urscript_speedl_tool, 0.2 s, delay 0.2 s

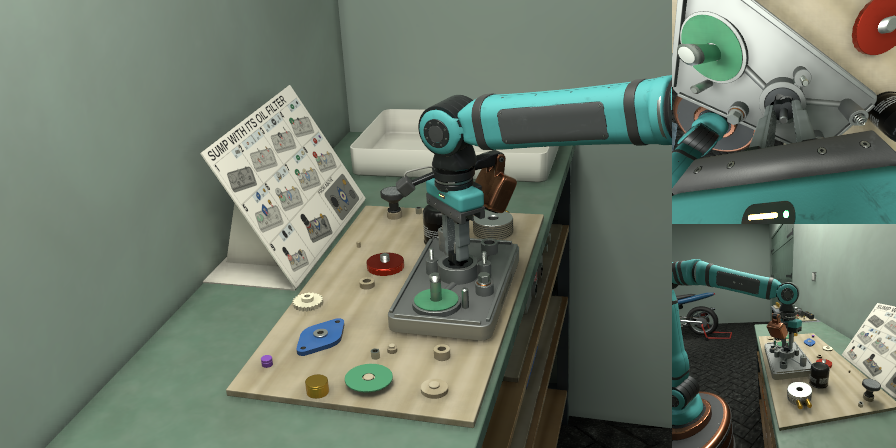R 141 698 1405, 0 100 0, -42 0 91, 23. Camera 788, -4 41 91, 100 10 0

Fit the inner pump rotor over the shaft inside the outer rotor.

speedl(in_tool([0.001, 0.001, 0.021, 0.00, 0.00, 0.00]), a=5)
rq_move(255)
